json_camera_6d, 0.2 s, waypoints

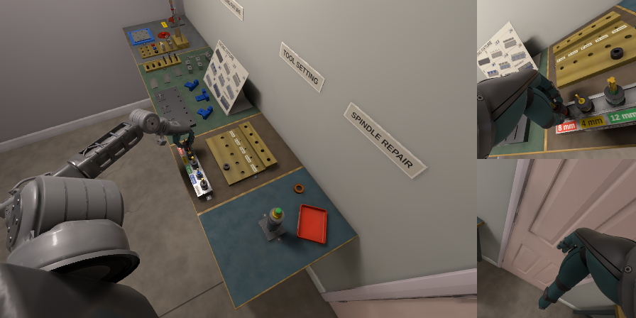R 345 453 53, 0 56 83, 89 -37 25, 96, tips 15 -12 123, 21 106 124, 4 106 125, -13 107 122. L -221 -63 907, -1 56 83, -74 56 -38, 18, tips 14 -30 124, 24 -63 125, 6 -63 124, -10 -42 56. Base. Head 63 56. Camera 782, 0 -56 -83
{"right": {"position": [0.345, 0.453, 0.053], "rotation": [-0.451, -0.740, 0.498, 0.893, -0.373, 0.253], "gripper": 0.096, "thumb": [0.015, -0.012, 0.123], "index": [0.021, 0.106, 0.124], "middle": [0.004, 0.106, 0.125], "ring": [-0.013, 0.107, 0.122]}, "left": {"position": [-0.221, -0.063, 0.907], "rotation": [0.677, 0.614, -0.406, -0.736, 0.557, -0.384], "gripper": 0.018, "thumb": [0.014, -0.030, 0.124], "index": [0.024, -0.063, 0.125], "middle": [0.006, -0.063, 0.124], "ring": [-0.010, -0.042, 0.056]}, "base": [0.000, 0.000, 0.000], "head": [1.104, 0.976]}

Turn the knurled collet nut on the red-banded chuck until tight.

{"right": {"position": [0.345, 0.453, 0.053], "rotation": [-0.451, -0.740, 0.499, 0.893, -0.373, 0.253], "gripper": 0.096, "thumb": [0.015, -0.012, 0.123], "index": [0.021, 0.106, 0.124], "middle": [0.004, 0.106, 0.125], "ring": [-0.013, 0.107, 0.122]}, "left": {"position": [-0.221, -0.064, 0.906], "rotation": [0.302, 0.787, -0.538, -0.953, 0.249, -0.172], "gripper": 0.003, "thumb": [0.016, -0.046, 0.119], "index": [0.023, -0.054, 0.123], "middle": [0.005, -0.057, 0.122], "ring": [-0.010, -0.043, 0.056]}, "base": [0.000, 0.000, 0.000], "head": [1.103, 0.976]}
